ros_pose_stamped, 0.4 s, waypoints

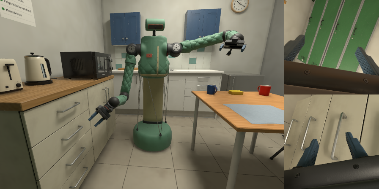R 825 -405 651, 61 -57 -54, 40 -37 84, 59. L 692 519 1147, 76 -52 -39, 52 85 -13, 110. Camera 1649 35 1066, -97 -10 -24, -10 99 0
right_pose: {position: {x: 0.8247, y: -0.4048, z: 0.6512}, orientation: {x: 0.806, y: 0.349, z: 0.191, w: 0.437}}
right_gripper: {position: 0.0590}
left_pose: {position: {x: 0.6915, y: 0.5191, z: 1.1473}, orientation: {x: 0.189, y: 0.811, z: -0.202, w: 0.515}}
left_gripper: {position: 0.1100}

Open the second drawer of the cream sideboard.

right_pose: {position: {x: 0.8409, y: -0.4585, z: 0.6290}, orientation: {x: 0.806, y: 0.349, z: 0.190, w: 0.438}}
right_gripper: {position: 0.0540}
left_pose: {position: {x: 0.6916, y: 0.5191, z: 1.1472}, orientation: {x: 0.189, y: 0.811, z: -0.203, w: 0.514}}
